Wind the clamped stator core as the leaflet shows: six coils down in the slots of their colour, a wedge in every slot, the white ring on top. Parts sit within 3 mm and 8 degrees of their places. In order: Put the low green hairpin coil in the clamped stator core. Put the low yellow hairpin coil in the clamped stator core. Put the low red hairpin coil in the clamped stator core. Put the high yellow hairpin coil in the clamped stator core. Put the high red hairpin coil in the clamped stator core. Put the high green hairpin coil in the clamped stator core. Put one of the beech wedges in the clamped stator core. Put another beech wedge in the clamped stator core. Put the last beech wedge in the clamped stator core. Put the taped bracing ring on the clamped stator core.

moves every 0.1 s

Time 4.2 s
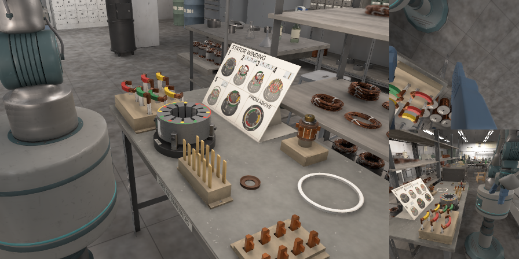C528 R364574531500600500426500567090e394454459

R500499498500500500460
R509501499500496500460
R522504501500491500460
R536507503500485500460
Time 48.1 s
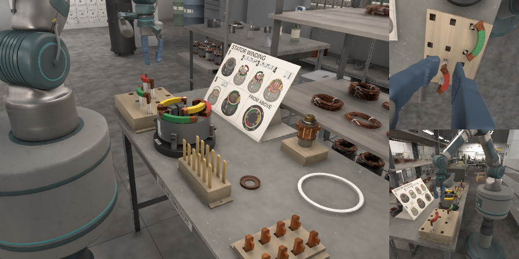C528 R454589559501600500410500456028e429470485

R477527535501478501500
R481534530501481500500
R488539519501487500500
R494539509501493500500
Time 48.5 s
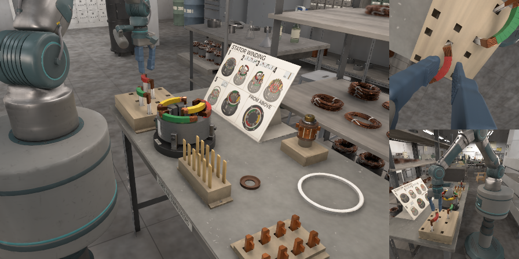C528 R445603572500600499426500433028e427481498

R499533502
R501524500
R501513499
hold
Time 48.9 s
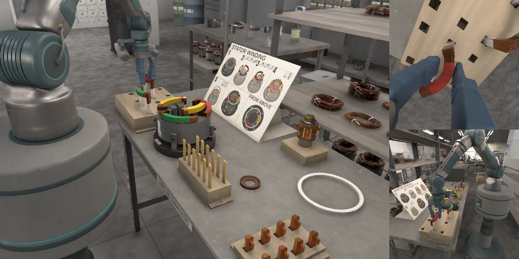C528 R445615573500600500428500431028e428487503

hold
hold
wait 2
R501498498
hold
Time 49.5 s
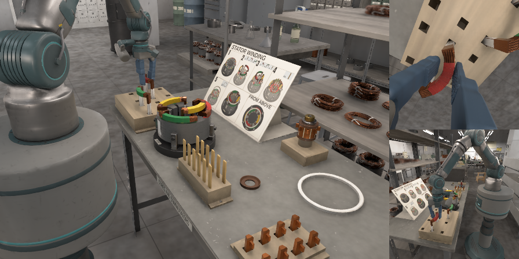C528 R445615573500600500427500431028e428487503

R501499498
hold
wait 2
R500498498500500500472
hold
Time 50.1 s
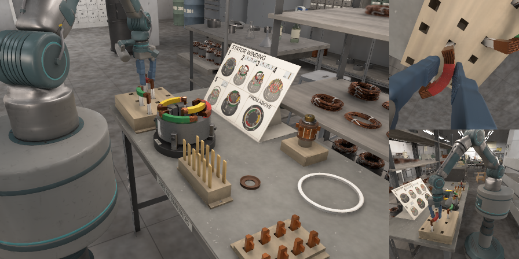C528 R446615573500600500427500431028e428487503

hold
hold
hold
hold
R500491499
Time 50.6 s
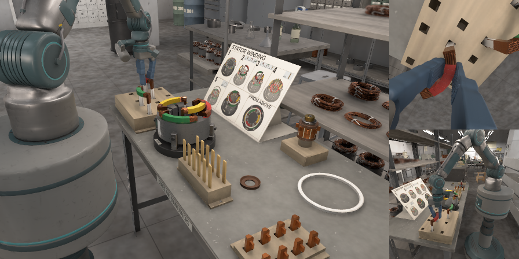C528 R446615573500600500427501431018e428487503

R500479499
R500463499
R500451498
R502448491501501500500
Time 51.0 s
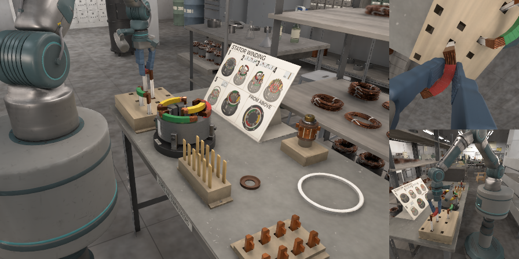C528 R446602573500600500427501431019e427481497

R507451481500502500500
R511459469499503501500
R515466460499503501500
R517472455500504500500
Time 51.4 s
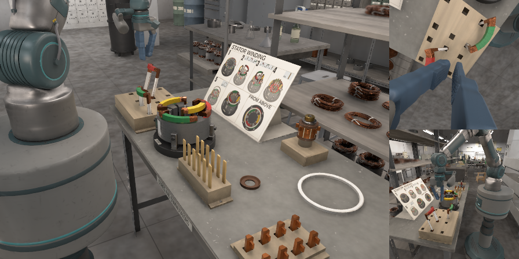C528 R450583561500600501425501434000e426468483

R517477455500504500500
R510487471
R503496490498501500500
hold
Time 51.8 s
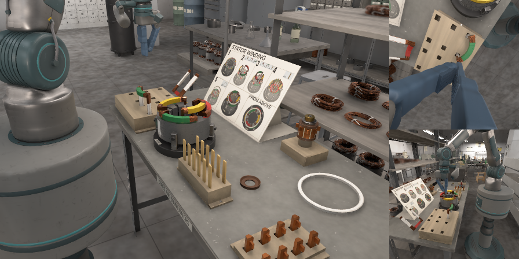C528 R454577549500600501423501437000e426461473

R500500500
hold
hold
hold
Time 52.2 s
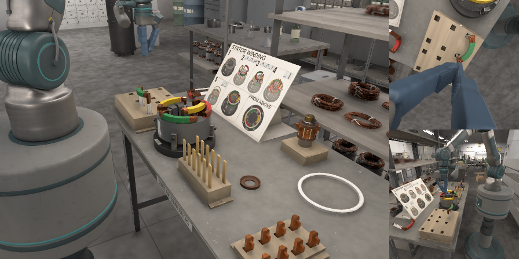C528 R454578549500600500422500437000e427462473

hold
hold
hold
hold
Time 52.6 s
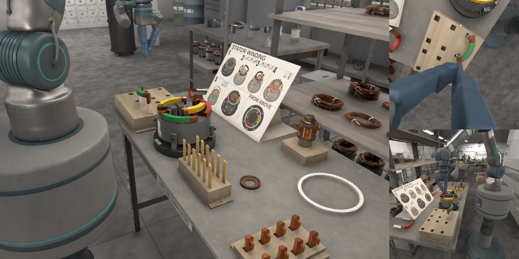C528 R454578549500600500422500437000e427462474

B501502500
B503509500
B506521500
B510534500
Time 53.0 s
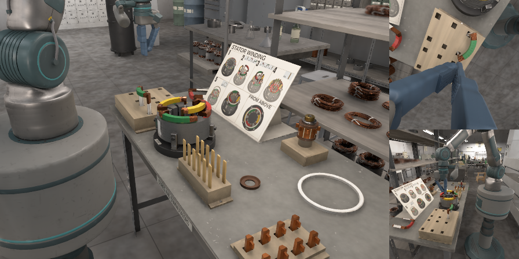C528 R452577552500600501422500437000e424462477

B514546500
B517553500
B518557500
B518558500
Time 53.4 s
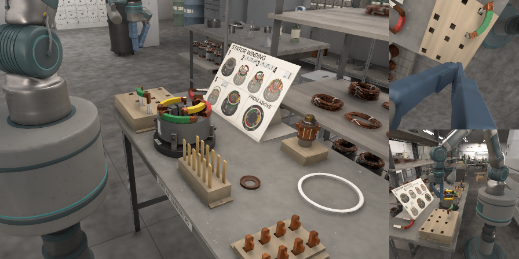C528 R440578573500600500422500437000e413462497

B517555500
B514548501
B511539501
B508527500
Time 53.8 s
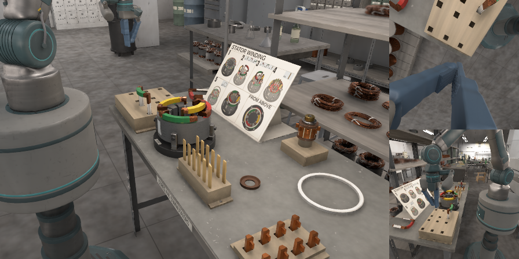C528 R429578592500600500423500437000e402462516

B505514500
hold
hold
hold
